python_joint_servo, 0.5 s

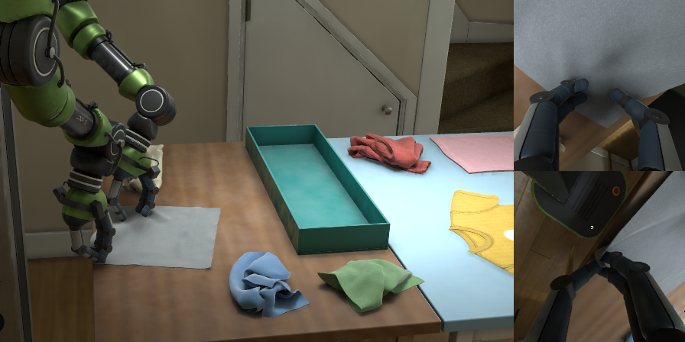R joints -65 -34 89 10 -81 19, 99 -165 26, 16 14 -98, 72 66 21, 0, tips 0 -2 146, 12 5 147, -12 1 147. L joints -45 -15 75 40 -74 61, 174 31 17, 1 0 -100, -84 -54 -1, 32, tips 0 25 145, 12 -24 147, -12 -25 147. Torso joints 835. Base. Camera 127 -1543 788, 18 90 -39, 98 -18 4
right.servo_j([-1.130, -0.597, 1.560, 0.176, -1.421, 0.328])
right.gripper.move(0.000)
right.move_thumb(0.000, -0.002, 0.146)
right.move_index(0.012, 0.005, 0.147)
right.move_middle(-0.012, 0.001, 0.147)
left.servo_j([-0.784, -0.268, 1.313, 0.705, -1.293, 1.063])
left.gripper.move(0.032)
left.move_thumb(0.000, 0.025, 0.145)
left.move_index(0.012, -0.024, 0.147)
left.move_middle(-0.012, -0.025, 0.147)
torso.move(0.835)
base.move(0.000, 0.000, 0.000)

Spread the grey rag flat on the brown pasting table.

right.servo_j([-1.248, -0.602, 1.557, 0.230, -1.394, 0.420])
right.move_thumb(0.000, 0.018, 0.134)
right.move_index(0.012, -0.012, 0.139)
right.move_middle(-0.012, -0.014, 0.139)
left.servo_j([-0.779, -0.266, 1.301, 0.711, -1.292, 1.054])
left.move_index(0.012, -0.025, 0.147)
left.move_middle(-0.012, -0.023, 0.147)
